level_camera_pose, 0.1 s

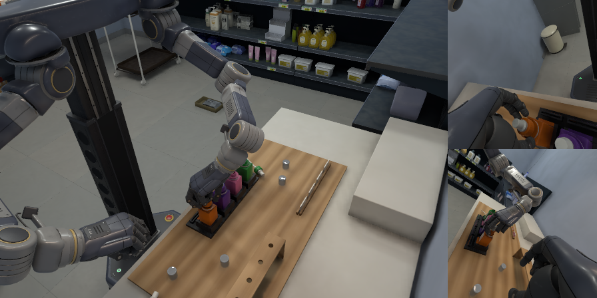R -213 574 404, 27 94 21, 75 -34 56, 25, tips 15 19 125, 15 74 126, 6 44 74, -10 40 66, -22 39 59. L -82 684 624, 1 100 0, 97 -1 24, 33, tips 15 -23 124, 24 -70 125, 6 -71 125, -10 -41 60, -22 -40 55. Base. Camera 803, -3 63 78, 100 5 0
R447644351527594521575466556025t500500500i500500500m500500500r500500500l500500500 L480671406501600500597499524033t500500500i500500500m500500500r500500500l500500500 B500500500

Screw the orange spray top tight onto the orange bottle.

R447644351527594520575466556025l501500499 L480671407501600501579499561034r500500502l500500502
